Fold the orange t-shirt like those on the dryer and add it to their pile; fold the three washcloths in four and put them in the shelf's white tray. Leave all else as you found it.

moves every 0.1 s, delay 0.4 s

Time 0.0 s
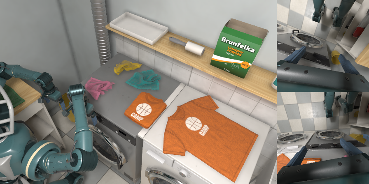C548 R434731407500600500410500544110e452692336 L381752446501600500410501544110e311708472

hold
R500498500 L500498500
R500494500e500494500 L500494500e500494500
R500488500e500488500 L500488500e500488500
R500483500e500483500 L500483500e500483500
R500478500e499480500 L500478500e500480500
R500475500e499478500 L500475500e500478499
R500477500e500479500 L500478500e500479499
R500480500e500480500 L500480500e500480500
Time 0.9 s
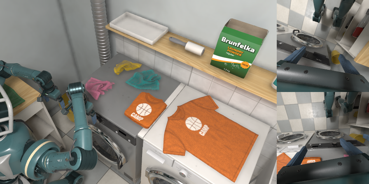C548 R434727407500600500410500544110e452690336 L381748446501600500410501544110e311705472

R500481500e500480500 L500481500e500480500
R500480500e500480500 L500480500e500480500
R500481500e500480500 L500481500e500480500
R500481500e500480500 L500480500e500480500
R500480500e500480500 L500479500e500480500
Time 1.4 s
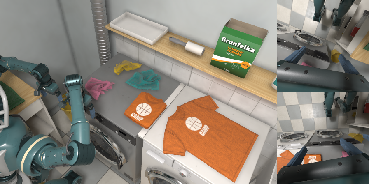C548 R434714407500600500410500544110e452678336 L381735446501600500410501544110e311694471

R500480500e500480500 L500480500e500480500
R500481500e500480500 L500482499e500481500
R500481500e500480500 L500481500e500481500
R500480500e500480500 L500480500e500480500
R500480500e500480500 L500480500e500480500
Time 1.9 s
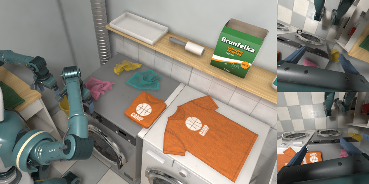C548 R434703407500600500410500544110e452667336 L381724446501600500410501544110e311683471

R500480500e500480500 L500480500e500480500
R500481500e501480500 L500481500e500480500
R500483500e501481500 L500483500e500481501
R500487500e502483500 L500487500e500483501
R500493500e502490500 L500493500e500490501
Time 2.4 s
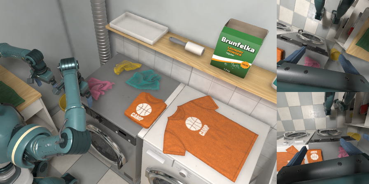C548 R434693407500600500410500544110e451656336 L381713446501600500410501544110e311672471

hold
hold
hold
hold
hold
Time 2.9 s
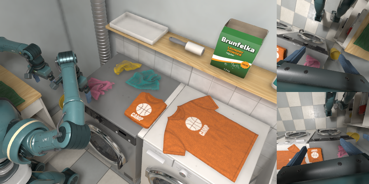C548 R434686407500600500410500544110e452647336 L381707446501600500410501544110e311663472

B501499499
B505494495
B511487490
B516480485
B521474481
B524470477
B527467475
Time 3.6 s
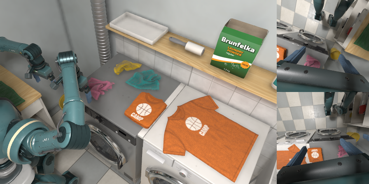C548 R435686407500600500410501544110e453647335 L382707446501600500410501544110e313663472

B527466474
B527467475
B525469476
B522473479
B518478483
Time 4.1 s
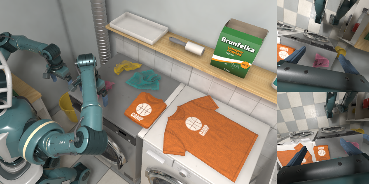C548 R456686403500600500414500551110e468647330 L406707446501600500414501551110e339663478

B512485488
B507492494
L498499500 B503496498
B501493500
B502488500
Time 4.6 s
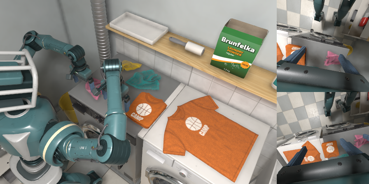C548 R479686397500600500419500558110e485647324 L433707444500600500418501558110e368663481

B503487500
hold
B501498500
B500499500
B500498500
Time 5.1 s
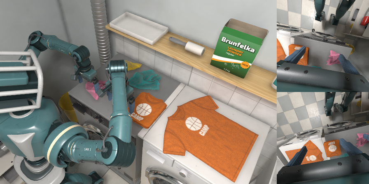C548 R483686396500600499419501559110e489647322 L437707443501600499419501559110e374663481

B501497500
B501496500
B501494500
B501493500
B502493500
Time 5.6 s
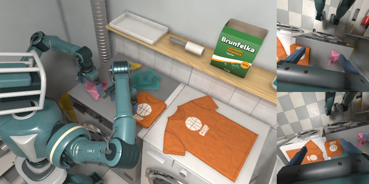C548 R486686394500600500419500559110e492647321 L441707442501600500419501559110e377663480

B502493500
B502492500
B502491500
B502490500
B502490500
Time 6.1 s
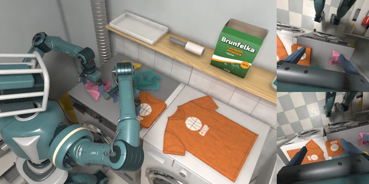C548 R490686392500600500419500559110e494647319 L444707440501600500419501559110e380663478

B502490500
B502490500
B502490500
B502490500
B503490501
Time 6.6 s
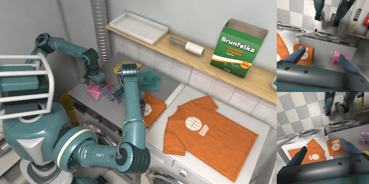C548 R494686391500600500419500559110e499647317 L448707438501600500419501559110e384663476

B503490501
B502490500
B502490499
B502491500
B502492500
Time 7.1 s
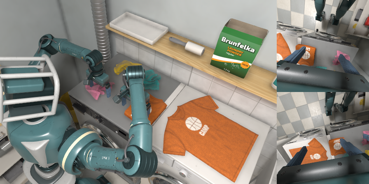C548 R499686388500600500419500559110e504647315 L453707436501600500419501559110e389663474

B501492500
B501493500
B501494500
B502495500
B501495500
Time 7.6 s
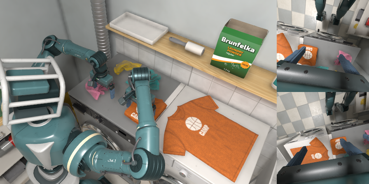C548 R504686386500600500419500559110e509647313 L458707434501600500419501559110e394663472

B501496500
hold
B500499500
hold
hold
